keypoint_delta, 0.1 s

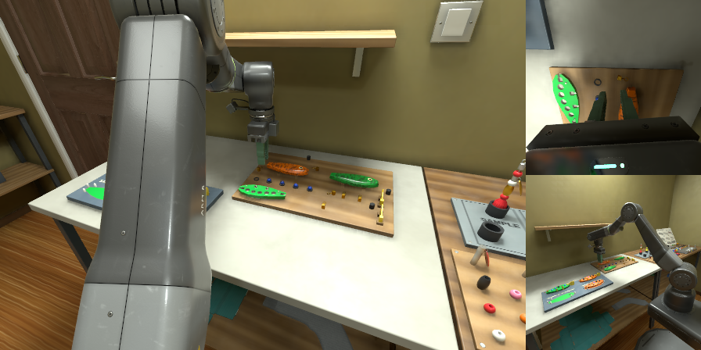R -11 353 664, 0 100 -1, 29 0 96, 24. Base. Camera 421, -2 53 85, 100 3 0

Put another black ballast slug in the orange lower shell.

R554500530501501502500500502 B500500500
